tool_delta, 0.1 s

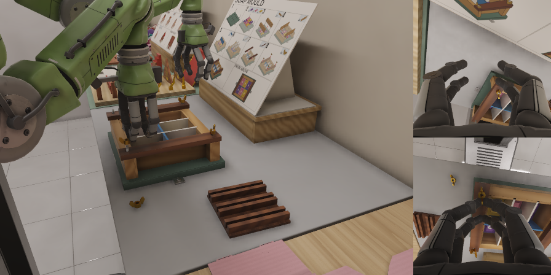R -141 293 600, -2 100 -1, -52 0 86, 0, tips 18 -6 146, 18 7 146, -18 5 145, -18 -4 145. L -43 271 963, 0 100 0, 70 0 -71, 54, tips 19 35 146, 18 -35 146, -18 -35 147, -18 35 146. Base. Camera 407, 0 45 89, 100 1 0

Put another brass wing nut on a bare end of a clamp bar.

R500500510500500500500t500521488i500469480m500472482r500528482 L500500500500500500501t500500500i500500500m500499500r500500500 B500500500
